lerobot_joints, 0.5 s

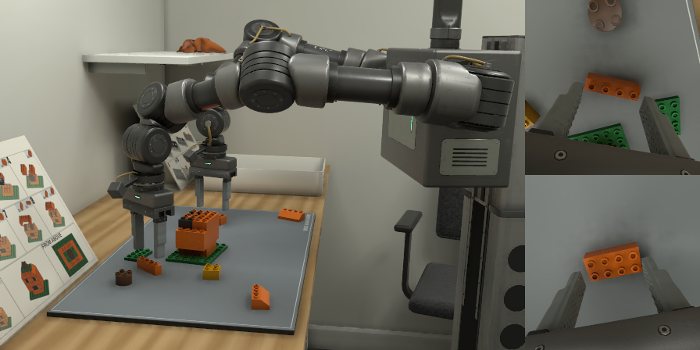R joints 107 19 -127 96 -57 13 -78, 550 -195 840, 0 0 -100, 89 -45 0, 61. L joints 98 1 -129 47 -65 31 1, 672 155 839, 0 0 -100, 65 -76 0, 61. Torso joints 666. Base. Camera 534 1391 1242, -7 -98 -20, -100 6 2
{"right_j1.pos": 107.0, "right_j2.pos": 19.4, "right_j3.pos": -127.1, "right_j4.pos": 95.7, "right_j5.pos": -57.5, "right_j6.pos": 12.7, "right_j7.pos": -78.4, "right_grip.pos": 56, "left_j1.pos": 97.7, "left_j2.pos": 1.1, "left_j3.pos": -128.8, "left_j4.pos": 47.1, "left_j5.pos": -64.9, "left_j6.pos": 31.4, "left_j7.pos": 1.2, "left_grip.pos": 56, "t1.pos": 665.6, "forward.pos": 0.0, "left.pos": 0.0, "turn_left.pos": 0.0}

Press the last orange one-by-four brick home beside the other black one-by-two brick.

{"right_j1.pos": 106.9, "right_j2.pos": 19.5, "right_j3.pos": -127.2, "right_j4.pos": 95.6, "right_j5.pos": -57.5, "right_j6.pos": 12.7, "right_j7.pos": -78.5, "right_grip.pos": 56, "left_j1.pos": 97.0, "left_j2.pos": 1.0, "left_j3.pos": -128.8, "left_j4.pos": 46.8, "left_j5.pos": -64.6, "left_j6.pos": 31.0, "left_j7.pos": 1.3, "left_grip.pos": 56, "t1.pos": 665.5, "forward.pos": 0.0, "left.pos": 0.0, "turn_left.pos": 0.0}
